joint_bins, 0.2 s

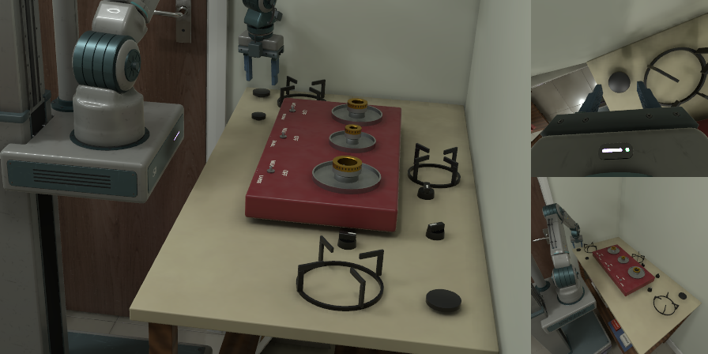R joints -79 47 -19 88 23 41 -24, 303 557 872, 4 12 -99, 96 -28 0, 63. Torso joints 521. Base. Camera 597 -1652 1627, -11 90 -42, 99 14 3

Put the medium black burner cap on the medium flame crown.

129 132 130 128 129 124 128 145 128 128 128 128
